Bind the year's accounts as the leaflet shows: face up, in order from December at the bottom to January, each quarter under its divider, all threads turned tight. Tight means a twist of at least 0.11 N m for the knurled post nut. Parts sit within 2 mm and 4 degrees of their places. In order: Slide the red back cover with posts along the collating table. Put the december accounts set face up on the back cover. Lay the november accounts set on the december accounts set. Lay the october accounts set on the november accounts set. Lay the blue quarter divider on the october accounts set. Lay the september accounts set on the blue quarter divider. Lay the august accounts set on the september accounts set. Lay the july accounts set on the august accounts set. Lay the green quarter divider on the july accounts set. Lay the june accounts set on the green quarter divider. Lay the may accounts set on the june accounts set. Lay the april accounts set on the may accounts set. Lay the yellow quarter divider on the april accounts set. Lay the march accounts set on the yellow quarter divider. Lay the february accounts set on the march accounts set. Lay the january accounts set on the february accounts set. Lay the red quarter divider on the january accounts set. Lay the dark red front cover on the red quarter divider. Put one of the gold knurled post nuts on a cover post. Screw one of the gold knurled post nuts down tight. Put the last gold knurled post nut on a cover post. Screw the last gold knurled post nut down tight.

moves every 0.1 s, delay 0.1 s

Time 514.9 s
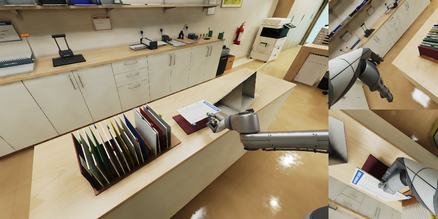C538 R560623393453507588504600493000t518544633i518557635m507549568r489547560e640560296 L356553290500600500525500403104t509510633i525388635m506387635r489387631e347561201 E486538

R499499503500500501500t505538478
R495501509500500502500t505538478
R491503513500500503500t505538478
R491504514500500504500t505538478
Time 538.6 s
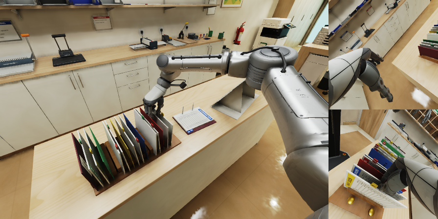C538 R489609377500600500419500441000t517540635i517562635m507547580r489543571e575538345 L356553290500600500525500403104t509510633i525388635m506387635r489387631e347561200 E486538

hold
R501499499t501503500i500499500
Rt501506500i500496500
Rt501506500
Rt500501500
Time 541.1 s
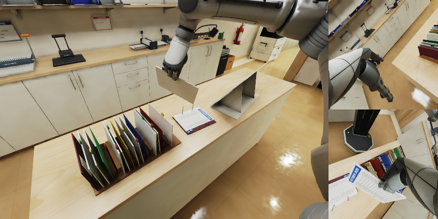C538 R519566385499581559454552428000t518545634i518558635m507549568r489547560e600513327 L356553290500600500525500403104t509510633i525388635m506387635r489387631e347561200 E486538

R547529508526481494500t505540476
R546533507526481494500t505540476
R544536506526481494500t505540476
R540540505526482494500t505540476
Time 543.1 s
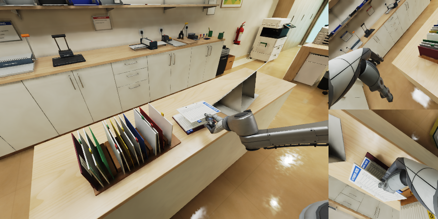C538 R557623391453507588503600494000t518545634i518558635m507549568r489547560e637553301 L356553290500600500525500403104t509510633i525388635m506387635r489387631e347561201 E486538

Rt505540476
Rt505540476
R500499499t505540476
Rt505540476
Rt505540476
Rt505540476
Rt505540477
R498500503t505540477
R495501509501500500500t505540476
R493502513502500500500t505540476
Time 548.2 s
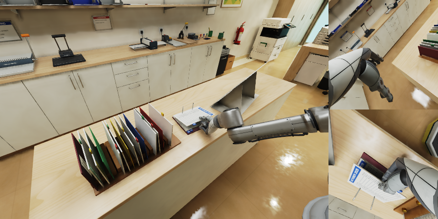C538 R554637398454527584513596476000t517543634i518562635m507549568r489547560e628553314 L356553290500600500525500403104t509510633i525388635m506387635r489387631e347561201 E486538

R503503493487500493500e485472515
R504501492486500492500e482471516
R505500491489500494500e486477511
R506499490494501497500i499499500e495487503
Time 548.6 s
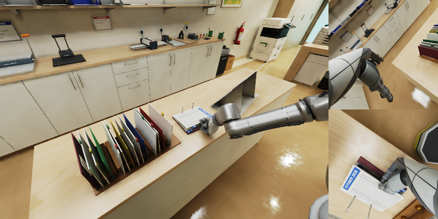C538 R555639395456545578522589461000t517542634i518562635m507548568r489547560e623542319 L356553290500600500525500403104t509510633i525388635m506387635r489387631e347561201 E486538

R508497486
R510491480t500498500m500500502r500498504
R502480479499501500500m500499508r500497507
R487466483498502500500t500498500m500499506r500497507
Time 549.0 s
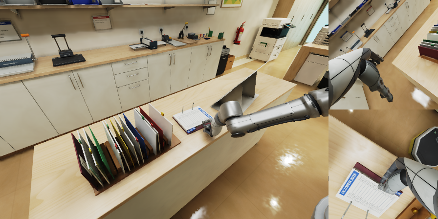C538 R558635388458547578522588458000t517541634i517561635m507548571r489545564e626538314 L356553290500600500525500403104t509510633i525388635m506387635r489387631e346561201 E486538

R471455490494507501500m500497505r500499506
R460451496488513502500i500501500m500498504r500500504
R456451500484518503500r500500503
R455453501481521504500m499500502
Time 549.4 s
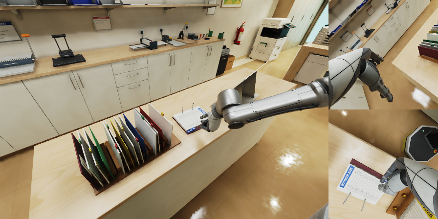C538 R546619386467555577514583447000t517540634i517562635m507545577r489544570e619527319 L356553290500600500525500403104t509510633i525388635m506387635r489387631e347560201 E486538

R455455500480522505500m499501502
R453457498479523505500
R451461495479523505500e452478524
R448465492479523505500m500501501e451482523
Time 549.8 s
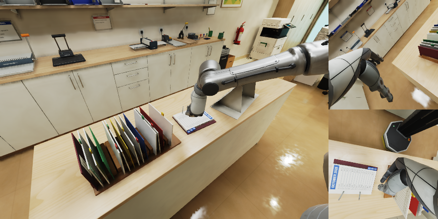C538 R529602385485573566488565425000t517540634i517562635m506546579r489544571e602517328 L356553290500600500525500403104t509510633i525388635m506387635r489387631e347560201 E486538

R447470489479523505500m500501501e452488521
R446476487479523505500e453494519
R446482484479523505500e455498517
R446487481479523505500e458502516
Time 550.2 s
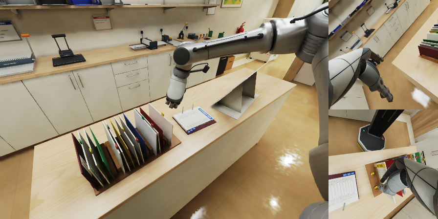C538 R508592379499590544458540418000t517540634i517562635m506547580r489544571e584513335 L356553290500600500525500403104t509510633i525388635m506387635r489387631e347561201 E486538

R448492479480523505500e462506514
R448496478480523505500e465508512
R448499477481521505500e467510511
R445502475483519505500e467512510
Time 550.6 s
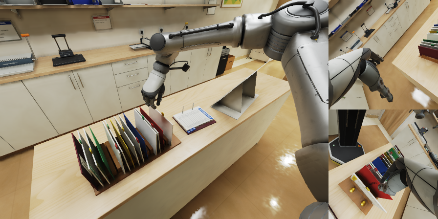C538 R486590369503599516431514429000t517540634i517562635m506547580r489544571e570515340 L356553290500600500525500403104t509510633i525388635m506387635r489387631e347561200 E486538

R450509476487514504500e473521511
R460519480493509503500e478525511
R475523487497504502500e484520508
R488519493499502502500e490512504
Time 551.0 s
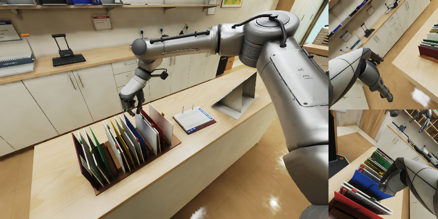C538 R467595360502600500419502441000t517540634i517562635m506547580r489544571e560522343 L357553290500600500525500403104t509510633i525388635m506387635r489387631e347561201 E486538

R497512497
R501506498
hold
hold
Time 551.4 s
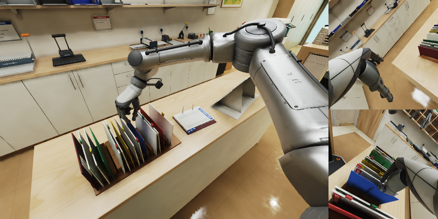C538 R465600359500600500419500442000t517540634i517562635m506547580r489544571e559523344 L357553290500600500525500403104t509510633i525388635m506387635r489387631e347561201 E486538

hold
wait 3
R502500499
hold
hold
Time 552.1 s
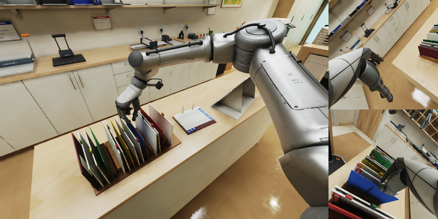C538 R465600359500600500419500442000t517540634i517562635m506547580r489544571e560524344 L357553290500600500525500403104t509510633i525388635m506387635r489387631e347561201 E486538

hold
R502501499
R502503499
R502507500
R501510500
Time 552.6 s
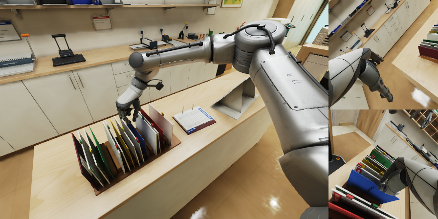C538 R465601359500600500419500441000t517540634i517562635m506547580r489544571e560525344 L357553290500600500525500403104t509510633i525388635m506387635r489387631e347561201 E486538

R501511499
R502511499
R503511500
R504510501
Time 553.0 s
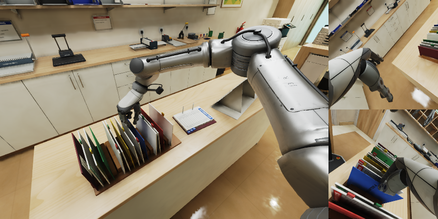C538 R465606360500600500419500441000t517540634i517562635m506547580r489544571e560528345 L357553290500600500525500403104t509510633i525388635m506387635r489387631e347561201 E486538

R505507501
R504504501
R503502500
hold
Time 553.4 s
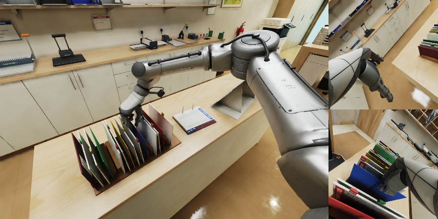C538 R466609360500600500419500441000t517540634i517562635m506547580r489544571e560529345 L357553290500600500525500403104t509510633i525388635m506387635r489387631e347561200 E486538

hold
Ri500500501
hold
Rt500503500i500496500
Ri501493500
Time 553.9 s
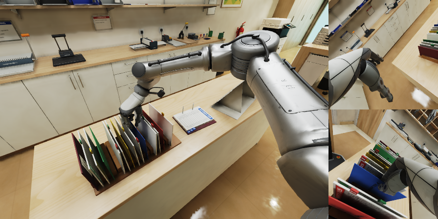C538 R466609360500600500419500442000t517540634i517561636m506547580r489544571e560529345 L357553290500600500525500403104t509510633i525388635m506387635r489387631e347561201 E486538

Rt501503501
R501498499t500503500i500496499e496498500
R501493499t500508497i501491496e497496499
R501485499t503524489i505475488m500500497r500500497e498492498
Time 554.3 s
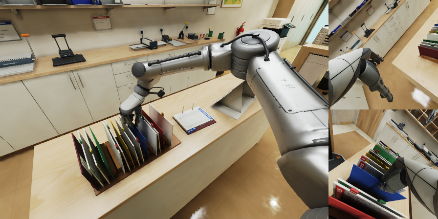C538 R466607360500600500419500442000t517543634i518556635m506547580r489544571e560528345 L357553290500600500525500403104t509510633i525388635m506387635r489387631e347561200 E486538

R501471499t505537479i508462477
R502458500t505540476i509460474m500500497r500500497
R502445499t505539477i509460474m500500497r500500497e501477493
R501436499t505538477m500500497r500500497e499472491
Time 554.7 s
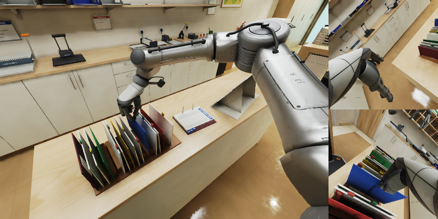C538 R466589360500600500419500442000t518545633i518556635m507547575r489544566e562520343 L357553290500600500525500403104t509510633i525388635m506387635r489387631e347561200 E486538

R500431499t505538477m500500497r500500497e498472490
R502431499501499500500t505537478i509459473m500500497r500501497e499481493
R508433501504496499500t505537478m500500497r500501497
R518439505508493498500t505537478m500500497r500501497
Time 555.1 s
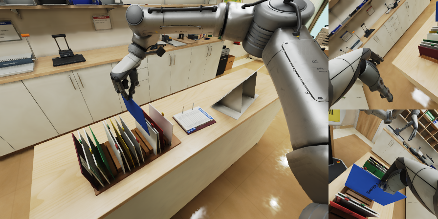C538 R468561361500600504421503439000t518545633i518556635m507547571r489545563e563510339 L357553290500600500525500403104t509510633i525388635m506387635r489387631e347561201 E486538

R534462510514489496500t505537478m500500497r500501498
R548487514519486495500t505537478m500501497e526488490
R555507517522483494500t505537478r500501499e535493489
R555517517523482494500t505537478e538499490
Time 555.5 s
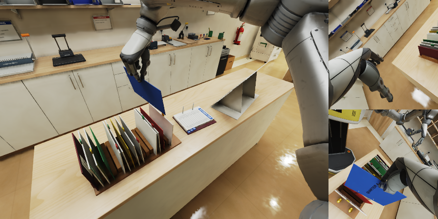C538 R484556367503596528433522429000t518545633i518556635m507548568r489546561e574505334 L357553290500600500525500403104t509510633i525388635m506387635r489387631e347561201 E486538

R554523516524482494500t505537478e541505490
R554524516524482494500t505537478e543507488
R554523516524482494500t505537478e544509486
R554523517524482494500t505537478e546513484
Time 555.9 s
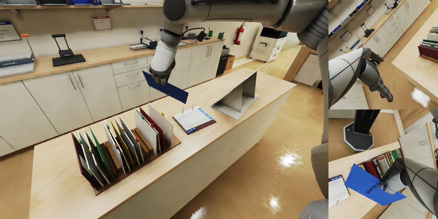C538 R508566377497578562458555428000t518545633i518556635m507548568r489546560e593507328 L356553290500600500525500403104t509510633i525388635m506387635r489387631e347561201 E486538

R554525517524482494500t505537478e547517481
R555526517524482494500t505537478e547520478
R553528516524483495500t504537478e547523475
R552531515524483495500t504537478e546526473
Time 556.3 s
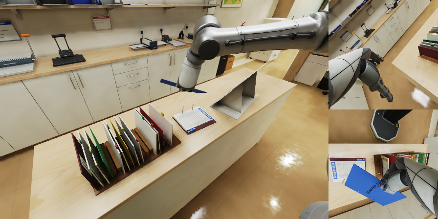C538 R529576386484554583479580444000t518545633i518556635m507548568r489546560e613515319 L356553290500600500525500403104t509510633i525388635m506387635r489387631e347561201 E486538

R550537513524482494500t504537478e543530472
R547541512524482494500t504537478e538531472
R543547510524482495500t504537478
R539551508523483495500t504537478
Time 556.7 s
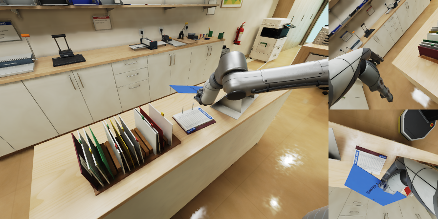C538 R546592392465527590498596471000t518545633i518556635m507548568r489546560e629527308 L356553290500600500525500403104t509510633i525388635m506387635r489387631e347561201 E486538

R535557504520485496500t504537478
R529561501516488497500t504537478
R521558497510492498500t504537478
R513550495505495499500t504537478
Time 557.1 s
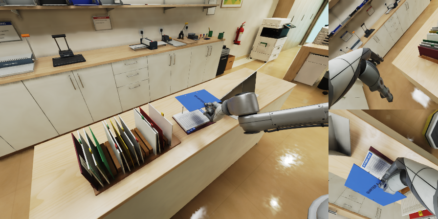C538 R556612393454512588505599489000t518545633i518556635m507548568r489546560e635542303 L356553290500600500525500403104t509510633i525388635m506387635r489387631e346561201 E486538

R507535495t504537478
R503521496t504537478
R501510498t504537478
R501504499t504537478
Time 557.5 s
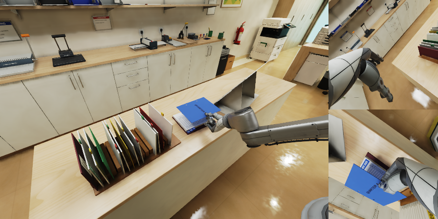C538 R557623392452511587505599491000t518545633i518556635m507548568r489546560e636549303 L356553290500600500525500403104t509510633i525388635m506387635r489387631e347561201 E486538

Rt504537478
Rt504537478
Rt504537478
Rt504537478
Rt504537478
Rt504537478
R500499499t504537478
Rt504537478
Rt504537478
R500499499t504537478
Rt504537478
Rt504537478
R498500502499500500500t504537478
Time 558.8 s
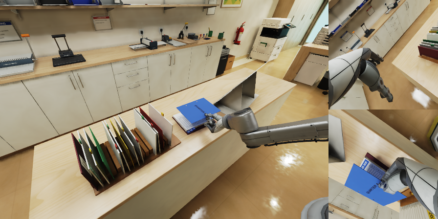C538 R557623392452511587505599490000t518545633i518556635m507548568r489546560e636549303 L356553290500600500525500403104t509510633i525388635m506387635r489387631e347561201 E486538

R495501508496500499500t504537478
R493501512494500498500t504537478
R492501514494501497500t504537478
R494502511495501498500t504537478
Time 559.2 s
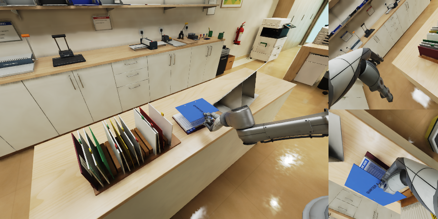C538 R555624395452517586507599485000t518545633i518556635m507548568r489546560e632547309 L356553290500600500525500403104t509510633i525388635m506387635r489387631e347561201 E486538

R496502505t504537478
R499504500499500499500t504537478
R501506499499500499500t504537478
R501507499t504537478
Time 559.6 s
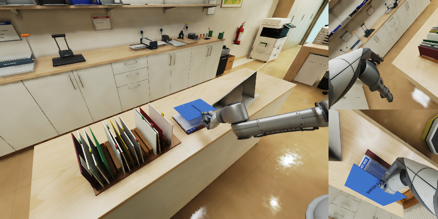C538 R554626398453521586509598481000t518545633i518556635m507548568r489546560e630547311 L356553290500600500525500403104t509510633i525388635m506387635r489387631e347561201 E486538

R501506500498500499500t504537478
R501504499t504537478
R500502499t504537478
R499502498t504537478i509458472
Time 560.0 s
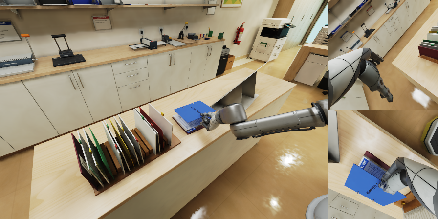C538 R554628398453523585510597479000t518545633i518556635m507548568r489546560e629547312 L356553290500600500525500403104t509510633i525388635m506387635r489387631e347561201 E486538

R500502500t504537478
Rt504537478
R501500499499500500500t504537478
Rt504537478
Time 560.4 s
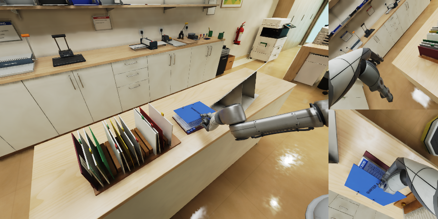C538 R554629398453523585510597479000t518545633i518556635m507548568r489546560e629547313 L356553290500600500525500403104t509510633i525388635m506387635r489387631e347561201 E486538

Rt504537478
Rt504537478
Rt504537478
Rt504537478
R501501499500500499500t501520491i504477489
R501506499t500499500i500499500
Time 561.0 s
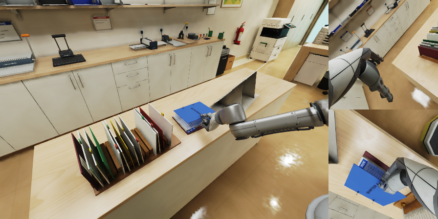C538 R554629398453524585510597478000t518545633i518556635m507548568r489546560e629547313 L356553290500600500525500403104t509510633i525388635m506387635r489387631e347561201 E486538

R500509500499500499500i500501500
R500510500499500499500
R500510500499500498500t500501499i500500499
R501511499t500500499i500501499
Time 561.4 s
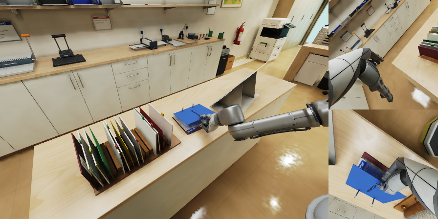C538 R553634398454527585512596476000t517543633i518559636m507548568r489546560e628549314 L356553290500600500525500403104t509510633i525388635m506387635r489387631e347561201 E486538

R501508498497500498500t500499500i500502500
R502505495492500496500t500499500
R503502493489500494500
R504501492487500493500
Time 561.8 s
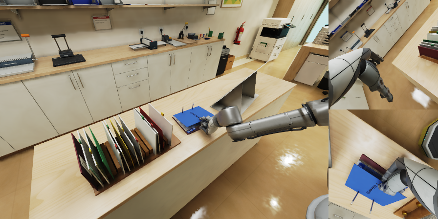C538 R554637397455534583516594470000t517542633i518561636m507548568r489546560e624545317 L356553290500600500525500403104t509510633i525388635m506387635r489387631e346561201 E486538

R505500491489500494500t500501500
R505499490494500496500
R507496486
R510490480t500499501m500500502r500499504
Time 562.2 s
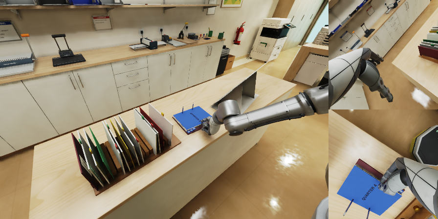C538 R556638393458546578522589459000t517542633i518561636m507548568r489546560e623539318 L356553290500600500525500403104t509510633i525388635m506387635r489387631e347561201 E486538

R502478478499501500500t499498501i499501500m500500505r500498506
R485464482498503501500m500499504r500497507
R468453489495506501500t500498501m500499507r500499506e485470507
R456448496491511502500m500500505r500500504e472466518
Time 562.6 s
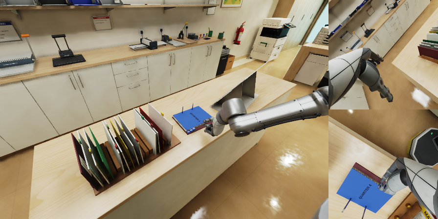C538 R552625385461549578520587455000t517540634i517561636m507547574r489543568e624531315 L356553290500600500525500403104t509510633i525388635m506387635r489387631e346561201 E486538

R450448499487516503500t500499500m500501504r500500503
R449450499484520503500m500500502
R447453496483522503500m500500502
R445457492483523504500
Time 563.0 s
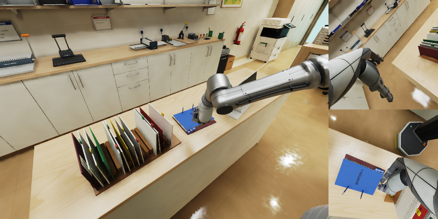C538 R533605384478563575502577436000t517539634i517562636m507548578r489543571e609518324 L356553290500600500525500403104t509510633i525388635m506387635r489387631e347561201 E486538

R441463488482523504500m500500502e445476524
R439469485482523504500e443480522
R438475483482523504500e443486520
R438481480483522504500e445492518
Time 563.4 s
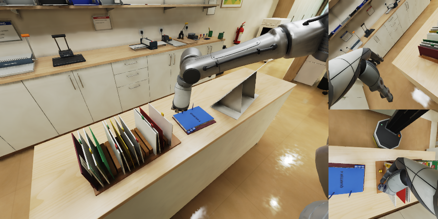C538 R512594379495577563478561424000t517539634i517562636m507547580r489543571e587509332 L356553290500600500525500403104t509510633i525388635m506387635r489387631e347561201 E486538

R439487478483522504500e447496515
R439492476483522504500e450501513
R440495475483523505500e451505512
R440497474483523505500e453507510
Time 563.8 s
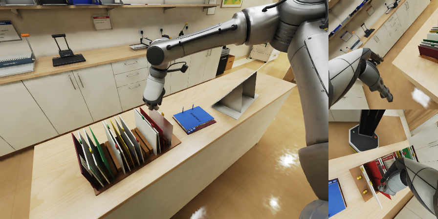C538 R487590369508590542451541423000t517539634i517562636m507547580r489543571e567508337 L356553290500600500525500403104t509510633i525388635m506387635r489387631e347561201 E486538

R440498474483522505500e454509508
R439499473484521505500e455511506
R440502473487518504500e455511503
R442509473490513504500e454512501
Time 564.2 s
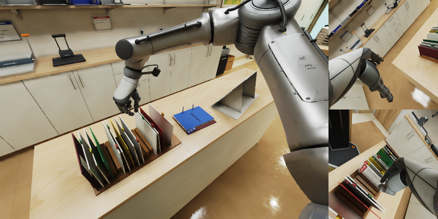C538 R459590356513598515425519437000t517539634i517562636m507547580r489543571e548511339 L357553290500600500525500403104t509510633i525388635m506387635r489387631e347561201 E486538

R453517477494508503500
R471525486
R488528493
R497525497
